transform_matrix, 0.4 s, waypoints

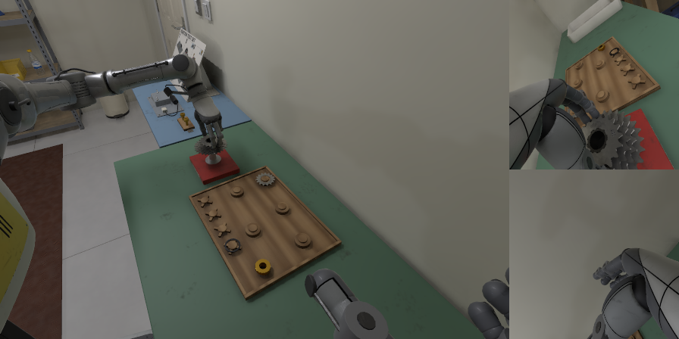R 535 -232 507, 14 99 -3, 94 -14 -31, 104, tips 9 -10 133, 25 112 135, 7 113 135, -11 113 131. L 462 540 126, 1 -2 -100, -39 92 -2, 71, tips 11 -5 134, 26 -92 135, 7 -93 136, -10 -44 67. Base. Camera 428 -276 654, 17 75 -64, 97 -25 -3
right matrix: 0.309 0.941 0.139 0.535 -0.016 -0.141 0.990 -0.232 0.951 -0.308 -0.029 0.507; gripper: 0.104; thumb: 0.009 -0.010 0.133; index: 0.025 0.112 0.135; middle: 0.007 0.113 0.135; ring: -0.011 0.113 0.131
left matrix: -0.921 -0.388 0.012 0.462 -0.389 0.921 -0.017 0.540 -0.005 -0.020 -1.000 0.126; gripper: 0.071; thumb: 0.011 -0.005 0.134; index: 0.026 -0.092 0.135; middle: 0.007 -0.093 0.136; ring: -0.010 -0.044 0.067
base: 0.000 0.000 0.000

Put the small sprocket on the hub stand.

right matrix: 0.308 0.941 0.139 0.535 -0.016 -0.141 0.990 -0.233 0.951 -0.307 -0.028 0.507
left matrix: -0.917 -0.398 0.005 0.462 -0.398 0.917 -0.015 0.539 0.001 -0.016 -1.000 0.126; gripper: 0.073; thumb: 0.011 -0.004 0.134; index: 0.026 -0.093 0.135; middle: 0.007 -0.094 0.136
